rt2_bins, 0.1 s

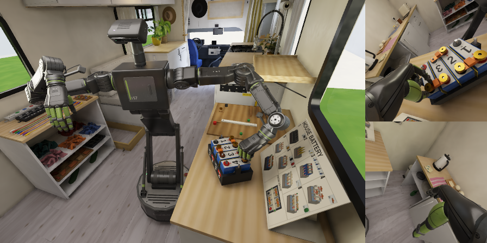R 380 -210 382, 0 -1 -100, 92 39 0, 96, tips 15 -12 123, 21 106 124, 4 106 125, -13 107 122, -28 104 102. L 348 523 133, 0 0 -100, -24 97 0, 3, tips 3 -34 124, 28 -58 125, 7 -44 70, -10 -42 61, -21 -40 57. Base. Camera 913 308 726, -82 -10 -56, -7 100 -7

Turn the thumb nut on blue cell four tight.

0 128 128 128 128 128 128 0 128 128 128 128 128 128 128 128 128 128 128 128 128 128 128 128 128 128 128 128 128 239 129 129 128 127 126 128 128 128 128 128 128 128 128 128 128 128 128 128
